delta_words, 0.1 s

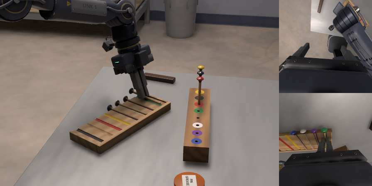R 0 572 1127, 27 94 -23, 64 0 76, 5. L -136 297 1254, 0 100 0, -14 0 -99, 110. Camera 607, -1 45 89, 100 1 0

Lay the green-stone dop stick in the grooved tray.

R right 4 down 3 near 3 tipaway 0 close 5 L right 0 tipaway 0
